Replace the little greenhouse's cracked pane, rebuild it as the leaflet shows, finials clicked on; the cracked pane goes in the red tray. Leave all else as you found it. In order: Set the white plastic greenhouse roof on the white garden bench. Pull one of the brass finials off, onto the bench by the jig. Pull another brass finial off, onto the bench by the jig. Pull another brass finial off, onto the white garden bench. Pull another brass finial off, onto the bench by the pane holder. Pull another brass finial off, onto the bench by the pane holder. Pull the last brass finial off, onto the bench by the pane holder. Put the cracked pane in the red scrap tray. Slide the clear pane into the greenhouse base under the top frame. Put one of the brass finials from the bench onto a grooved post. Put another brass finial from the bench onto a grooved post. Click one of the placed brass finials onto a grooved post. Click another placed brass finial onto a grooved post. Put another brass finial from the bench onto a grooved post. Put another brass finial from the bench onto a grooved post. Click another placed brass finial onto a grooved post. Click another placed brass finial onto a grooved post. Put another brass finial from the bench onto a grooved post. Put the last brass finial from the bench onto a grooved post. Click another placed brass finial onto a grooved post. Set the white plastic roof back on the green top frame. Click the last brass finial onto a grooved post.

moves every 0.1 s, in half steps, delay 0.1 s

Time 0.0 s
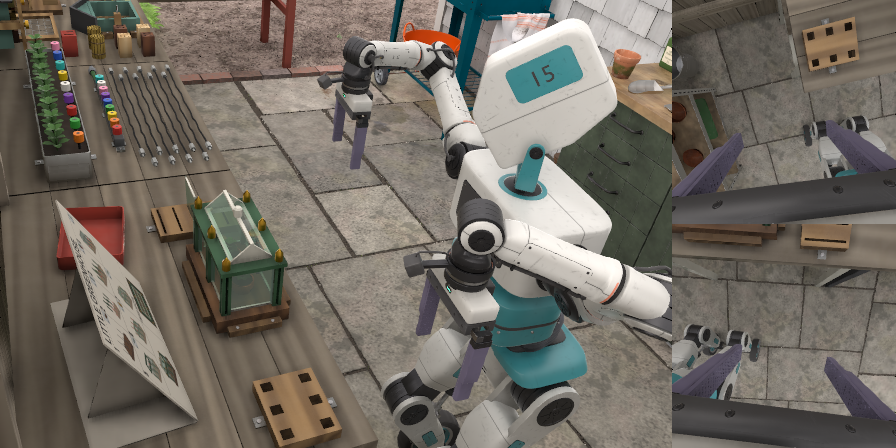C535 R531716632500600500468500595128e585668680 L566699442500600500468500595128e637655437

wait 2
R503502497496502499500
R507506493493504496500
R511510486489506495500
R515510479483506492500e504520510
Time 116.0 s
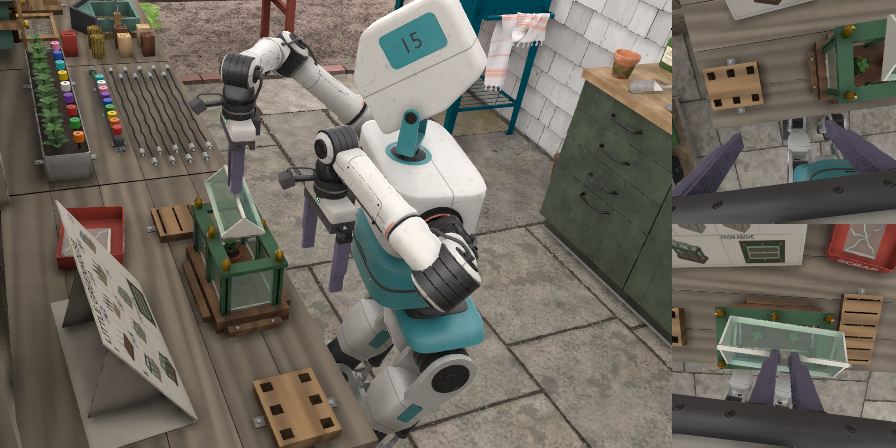C535 R470705563499600500466500594018e488656634 L518711511500600500460500591128e562665455

R505504486499492499500
R503510494500496500500
R504516496e500500500
R503512497e501498501
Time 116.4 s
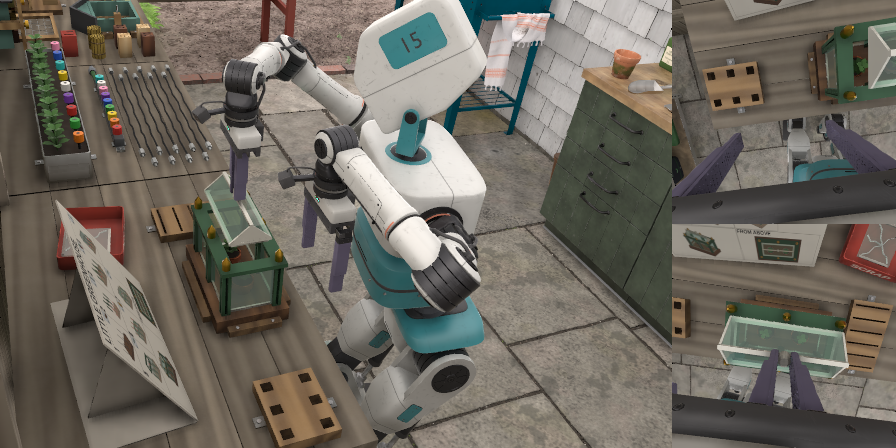C535 R472707559500600500460500592018e488657631 L518711511500600500460500591128e562665455

hold
hold
hold
R500512500
R501524501500498500500
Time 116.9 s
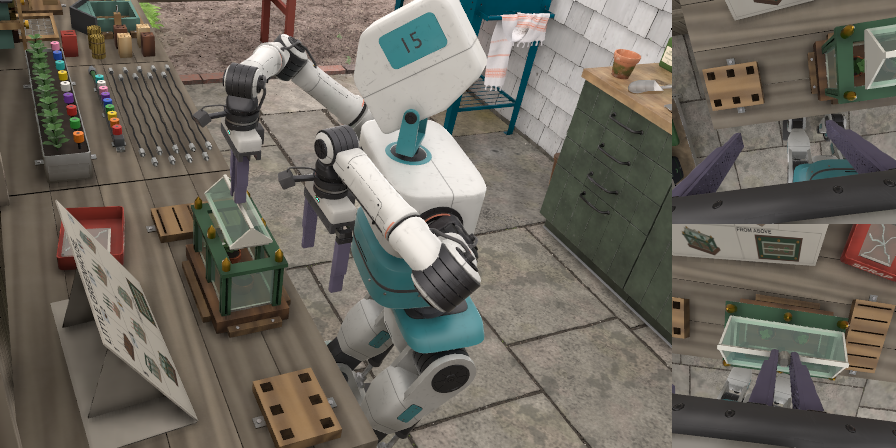C535 R472708559500600500460500592018e488656631 L518711511500600500460500591128e562665455

R501534501
R500538500
R500532500
R500522500500500500527
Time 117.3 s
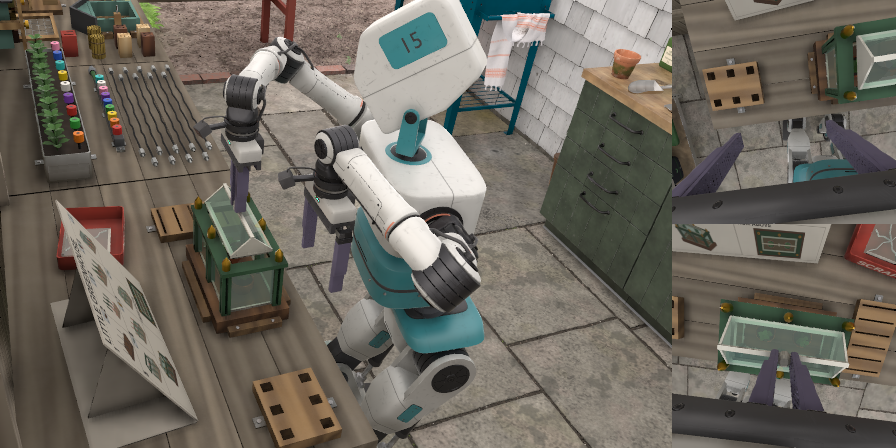C535 R472715559500600500459500591018e486659632 L518711511500600500460500591128e562665455

R500512500
R500506500
R500504500
hold
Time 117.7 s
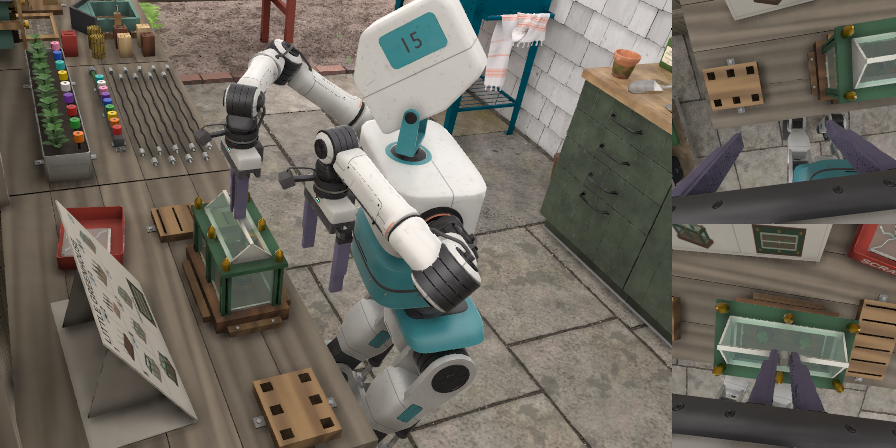C535 R472719559500600500459500591028e485660633 L518711511500600500460500591128e562665455

hold
hold
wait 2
R500478500
R500456503500500500540
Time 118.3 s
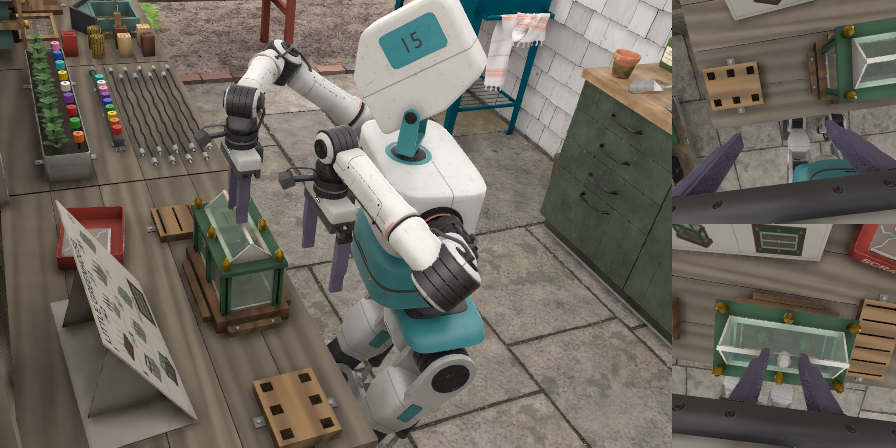C535 R472719559500600500459500591045e485661633 L518711511500600500460500591128e562665455

R500452517500500500540e514478511
R501460537500500500540
R498476562500500500540
R498490585500500500540
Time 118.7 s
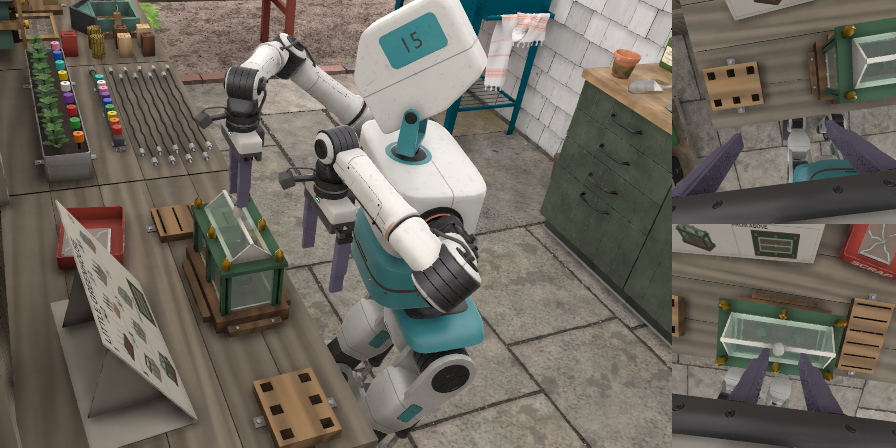C535 R472710563500600500460500591045e488657635 L518711511500600500460500591128e562665455

R499496596500502500540
R499496599500502500540e514508589
R499496599501500499540e520510586
R499496599501500499540e521516582
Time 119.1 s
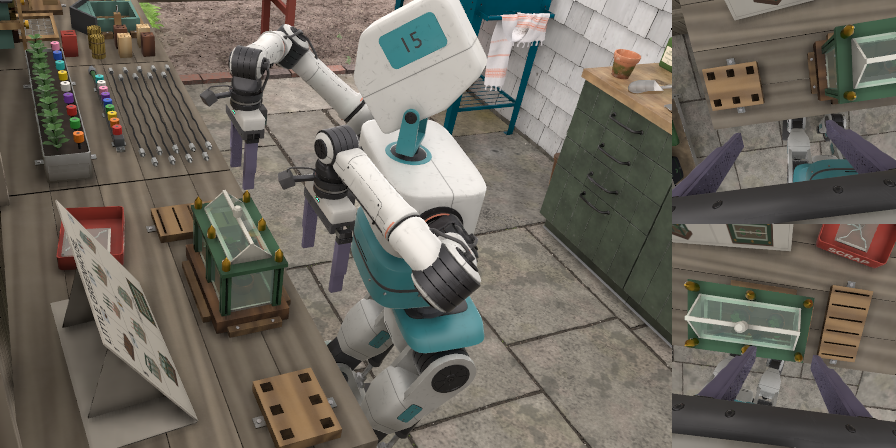C535 R471708583499600499460500592085e489658655 L518711511500600500460500591128e562665454

R497496598501500499526e524522579
R497496598e527524576
R498496593e528524569
R498496585e528524560
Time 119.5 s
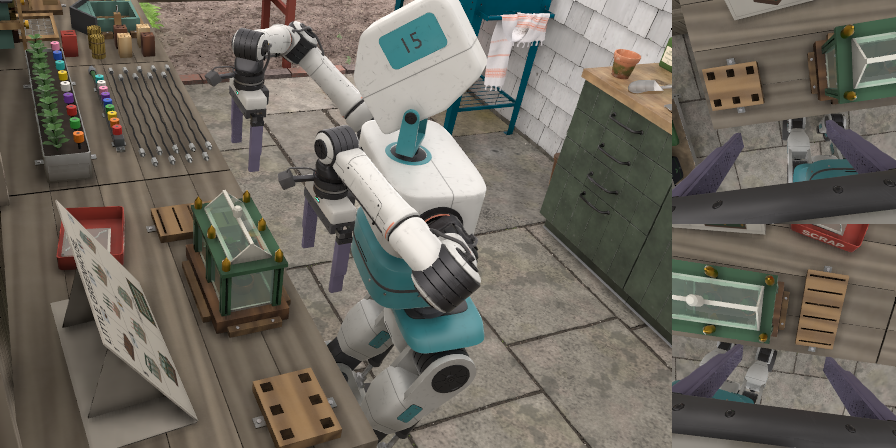C535 R470707605500600499460501592125e494663673 L518711511500600500460500591128e562665455

R498498565e522520544
R499498544
R499498521
R500500506
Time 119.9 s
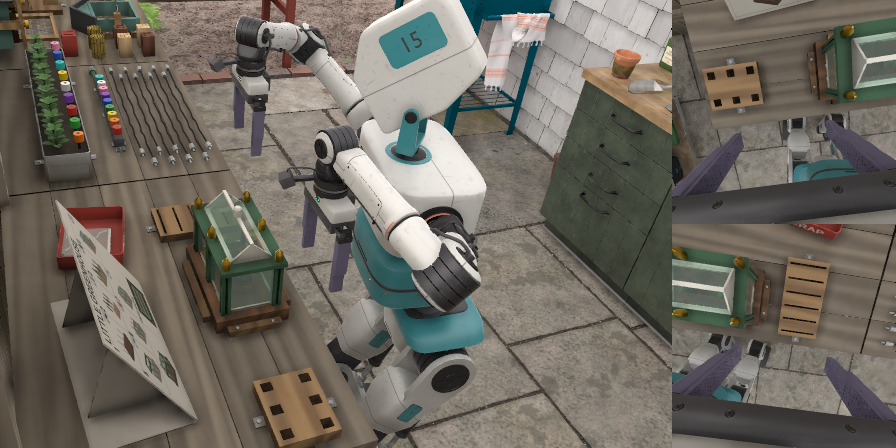C535 R470707620500600499460500592128e499668684 L518711511500600500460500591128e562665454

hold
hold
hold
hold
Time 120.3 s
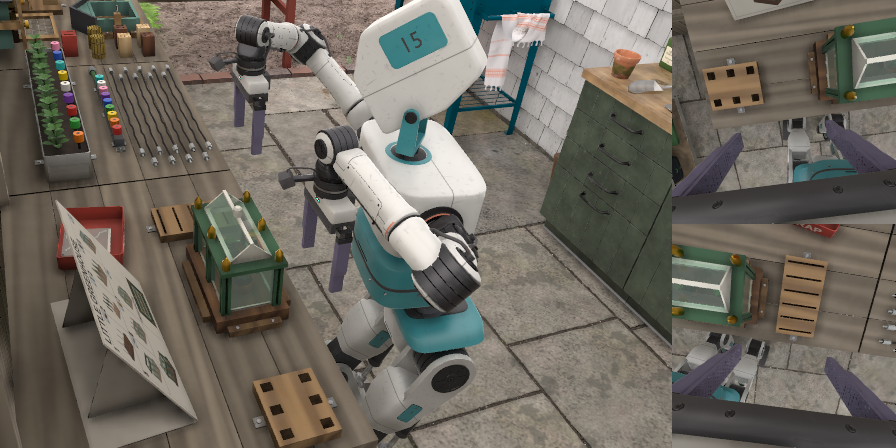C535 R470707621500600500460500592128e499668684 L518711511500600500460500591128e562665455

hold
hold
hold
hold
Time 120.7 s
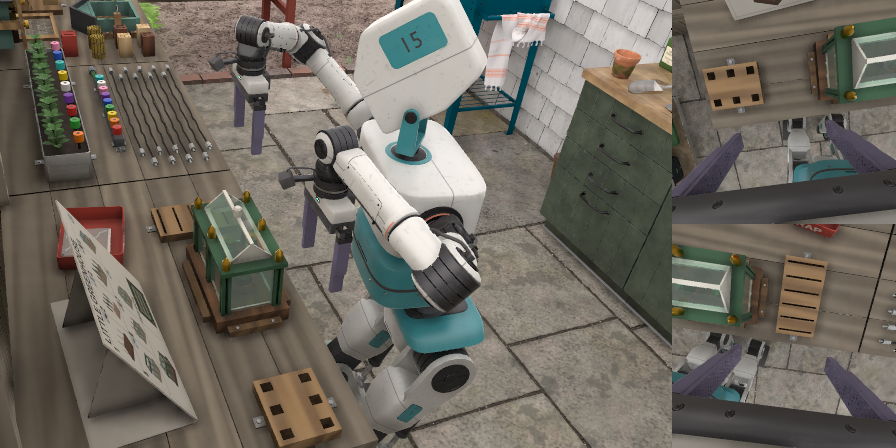C535 R470707621500600500460500592128e499668684 L518711511500600500460500591128e562665455

hold
hold
hold
hold
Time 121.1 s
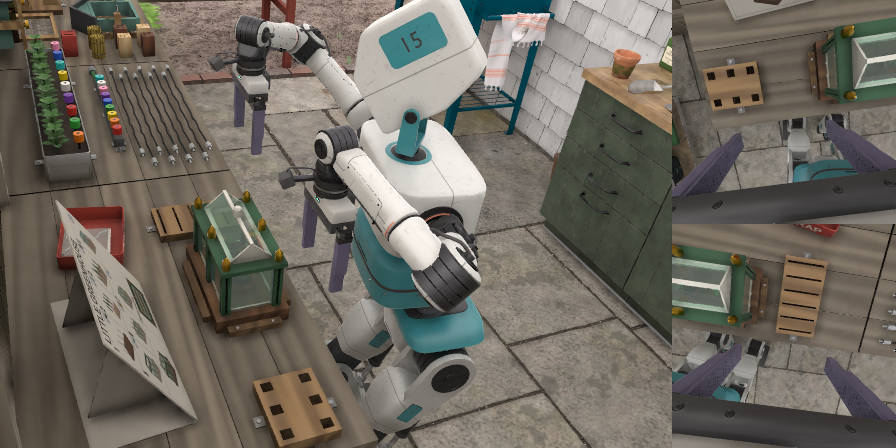C535 R470707621500600500460500592128e499668684 L518711511500600500460500591128e562665455

done
